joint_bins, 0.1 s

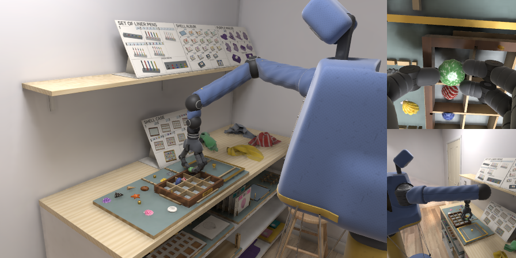R joints 96 36 -116 108 -68 -2 -13, 707 -177 69, 1 0 -100, -99 11 -1, 27, tips 0 -26 159, 15 23 160, -15 22 160. Torso joints 771. Base. Camera -80 1105 772, 50 -81 -30, -85 -53 3

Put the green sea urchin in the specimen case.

127 128 128 128 128 127 128 20 128 128 128 128 128 128 128 128 128 128 128 128 128
